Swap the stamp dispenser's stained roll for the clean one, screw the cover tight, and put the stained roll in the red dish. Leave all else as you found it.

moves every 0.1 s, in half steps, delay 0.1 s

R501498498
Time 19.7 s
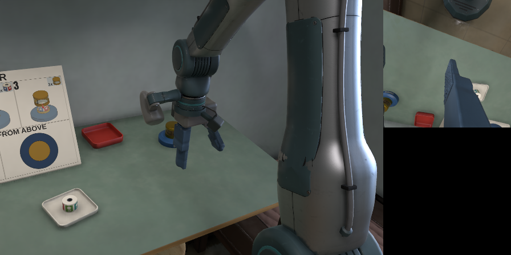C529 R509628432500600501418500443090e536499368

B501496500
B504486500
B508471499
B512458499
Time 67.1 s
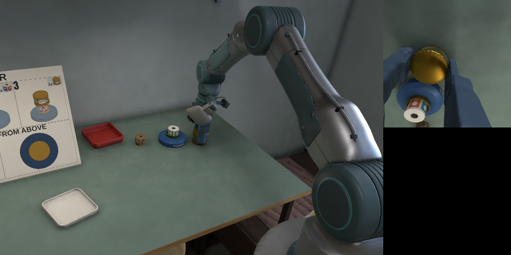C529 R527674533500600500514500401055e551554459

R500498498500500500490
R501498496500500500490
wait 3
R500494498
R498486498500496500500
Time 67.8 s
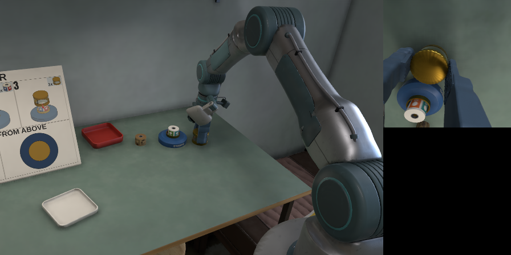C529 R527674533500600500514500401055e552553459

R492470501500484500500
R483454504500466500500
R472444509500438500500
R462444513500416500500
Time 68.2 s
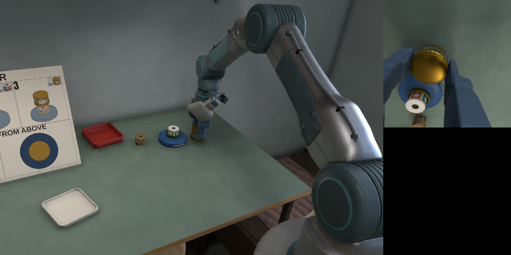C529 R525668534500600500530500405055e551551458

R456450513500402500500
R457462514500398500500
R460476510502396501500
R461488508501394502500
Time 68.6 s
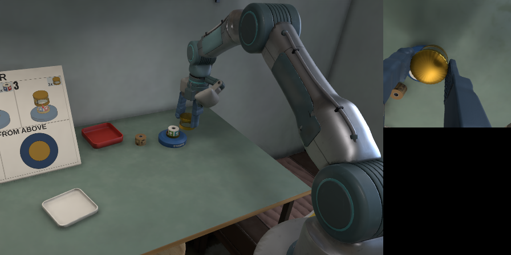C529 R516659537500600500584500446055e547553457

R463496506501394502500
R464498506500402500500
R478498502500438500500
R490498499
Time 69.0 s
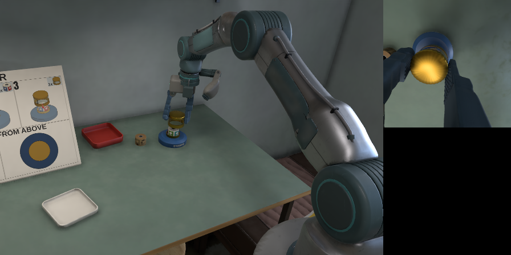C529 R509658539500600500599500514055e543558458

R500496498502496502500
hold
hold
hold
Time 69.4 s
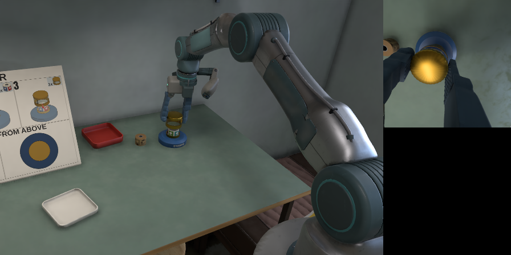C529 R508658539500600500598500518055e544557458

R501502496
R501510496
R501518494
R501522496
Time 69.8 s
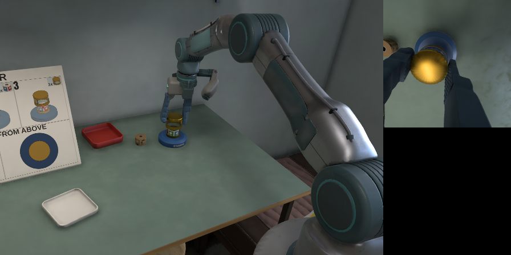C529 R508661539500600500598500518055e543558458

R501526496
R501524496
R501518496500504500500
R500508492500520500500
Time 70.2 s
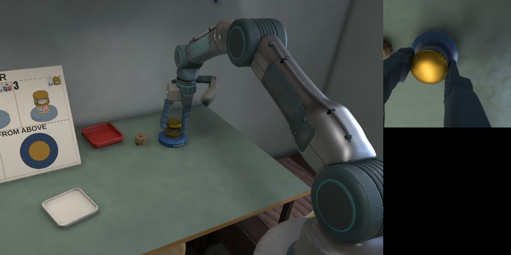C529 R508666539500600500599500516055e543561459

R500502486500542500500
R499498480500574500500
R495498476500598498500
R491498473500610498500
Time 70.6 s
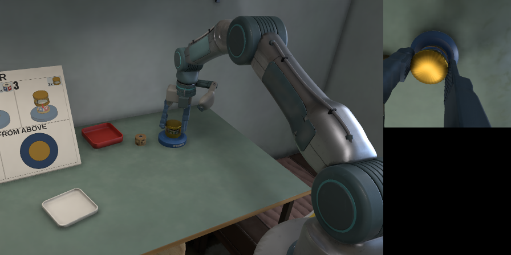C529 R508667535500600501592500462055e543558458

R486498475500612500500
R481498478500614500500
R480498483498614501500
R477498487499612502500
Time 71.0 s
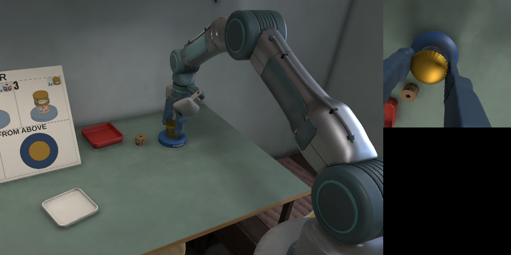C529 R504667531500600501536501407055e540556456

R475498492499612502500
R476498497500614500500
R476498502500614502500
R477498509500612502500
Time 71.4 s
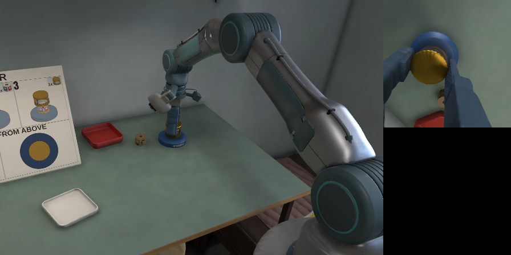C529 R499667531501600500458500409055e538558455

R479498513501612502500
R482498517503614501500
R486498520503614500500
R493498522503614500500
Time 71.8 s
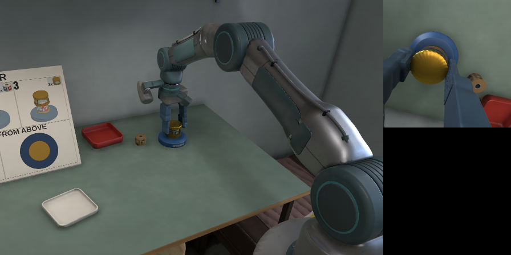C529 R495667535500600499406500467055e536565457

R498498523503614499500
R503498523502614499500
R507498524504612498500
R514498522503612495500
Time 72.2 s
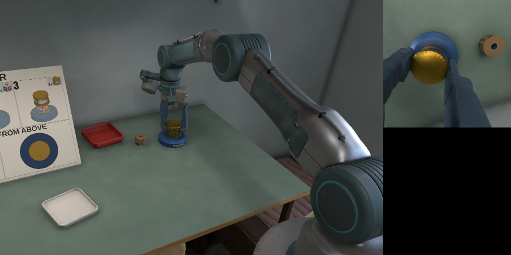C529 R495667540499600499411499545055e537571459

R518498519502612495500
R521498515501614497500
R524498510500614497500
R525498505499612497500
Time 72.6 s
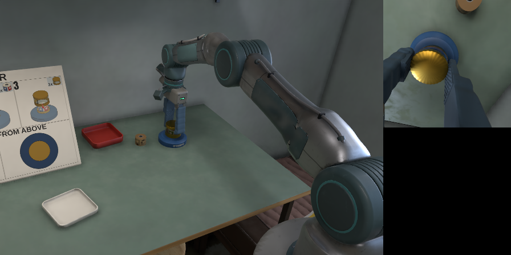C529 R500667544499600500471499596055e539574461

R528498501499612497500
R527498495498612498500
R526498490498610498500
R520498488498588498500
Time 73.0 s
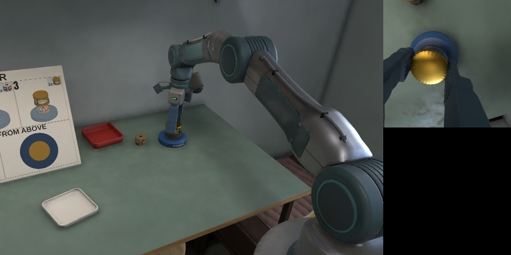C529 R504667544499600501538500592055e541570461

R513498488499564498511
R507498491499534498500
hold
hold
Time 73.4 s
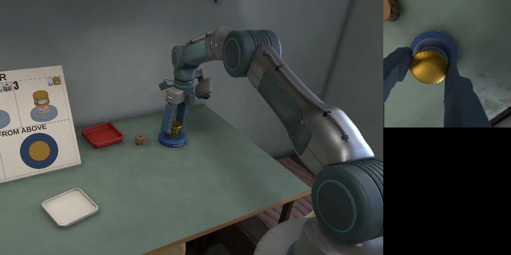C529 R506667543500600501564500577066e542568461

R500496497499496498500
R500496500499488498500
R499496506500470500500
R489496509501434502500
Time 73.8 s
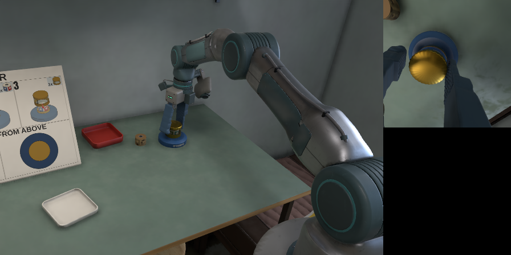C529 R506667544500600500552500586066e542570461

R477496508498400501500
R468498502500382500500
R468498496500378500500
R470496489500376502500
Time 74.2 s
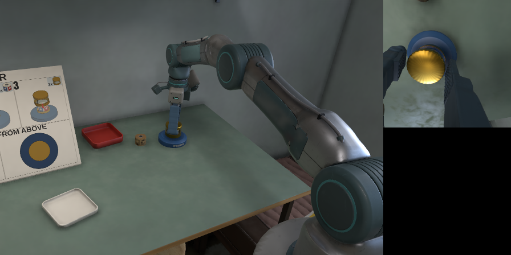C529 R500667545501600500483500599066e539577462

R471498482500376502500
R475498476499378502500
R480496470500378503500
R486496467500378503500
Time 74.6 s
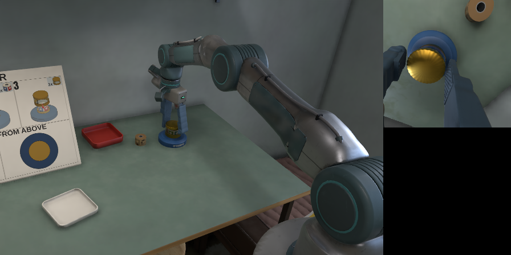C529 R494667541500600500409500541066e536575460

R493496463501378502500
R501496464500378500500
R507496465498376500500
R514496468498376500500
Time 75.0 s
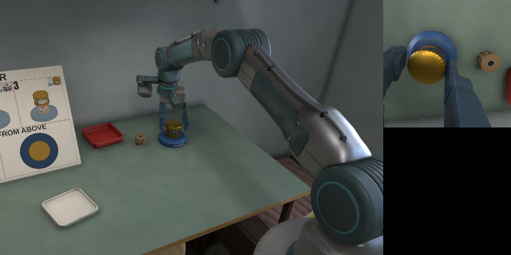C529 R494667535500600500406500466066e535565457

R519496471497378501500
R525496476499378502500
R530498482499382501500
R525496486500406500500
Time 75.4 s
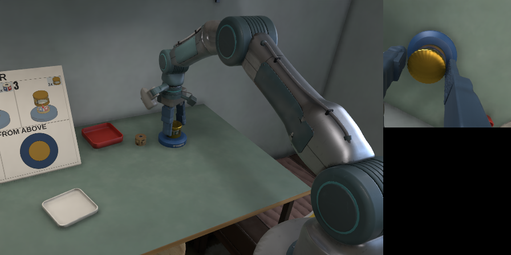C529 R499667530500600500464500407066e538557455

R519496493500436500496
R508496500500468500500
R504498504498488498460
R500500502498498498460
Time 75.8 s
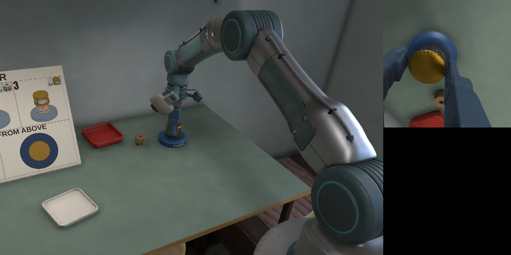C529 R501667530500600500494500400056e539557455

R500500498500500500490
R500500498500502500490
R500500498500502500490
hold
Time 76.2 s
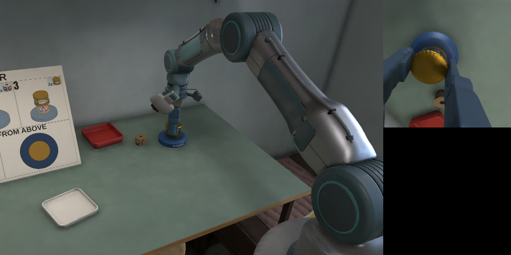C529 R501667531500600500493500400055e539557455

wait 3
R494500498500520500500
R488502499500542500500
R482502502500570500500
R479502506500592500500
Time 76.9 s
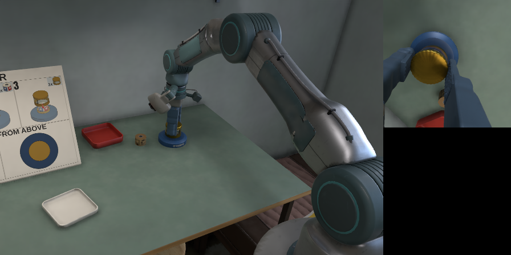C529 R500667531500600500474500403055e538558456

R477502512502606499500
R479502516503608501500
R483502520503608500500
R488502521503608500500
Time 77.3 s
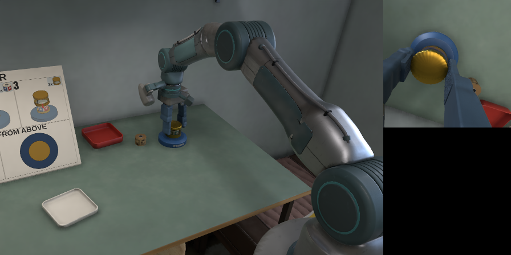C529 R496667533500600499417500445055e536564457

R494502524503608499500
R499502525502608499500
R503502525502610498500
R508502523502610496500
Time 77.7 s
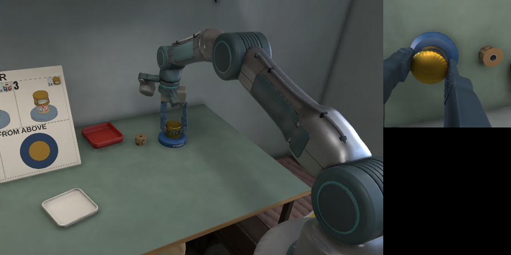C529 R495667539499600499404499527055e536571459

R512502521503608495500
R516502519503608496500
R520502513502608499500
R523502510501608499500
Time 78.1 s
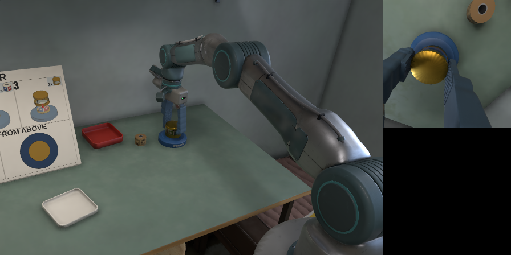C529 R498667543499600500449500586055e538575461

R525500506501608498500
R525500501501608498500
R525500494501610496500
R524500490500606496500
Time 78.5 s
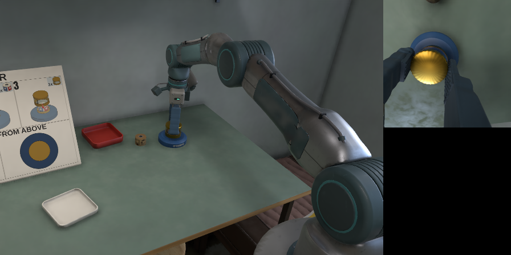C529 R502667544499600500512500599055e540572461

R518500488500586498500
R513500490499562498511
R507500491499534498500
hold
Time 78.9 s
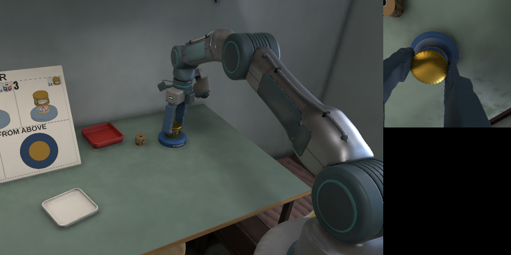C529 R506668543500600500563500578063e542569461

hold
R499496496502498499500
R500496500502488499500
R497494505500472500500
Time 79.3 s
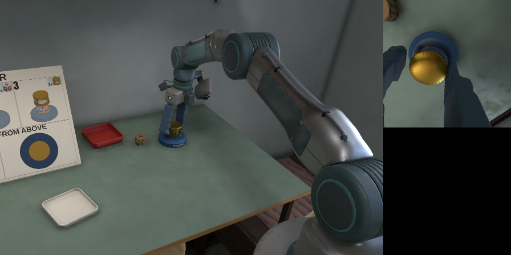C529 R506668543500600500561500579066e541569461

R487496510498434501500
R477496508498400501500
R470498501501380502500
R468498496500378502500
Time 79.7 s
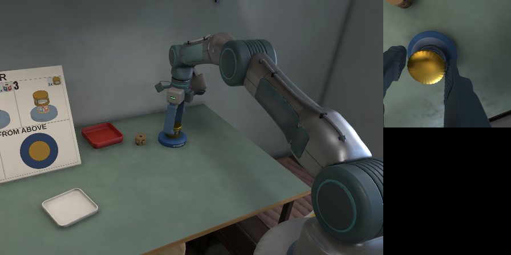C529 R501668545500600499504501600066e540576462

R470496489500378502500
R470498484500378502500
R475496476501376503500
R481496472502378501500
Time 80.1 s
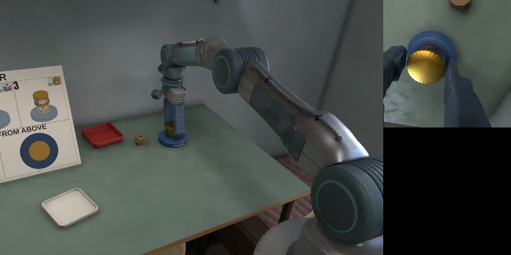C529 R496668543500600499434501575066e536577461

R486494467501378501500
R491496464498378501500
R501498464498376501500
R507498465498376502500
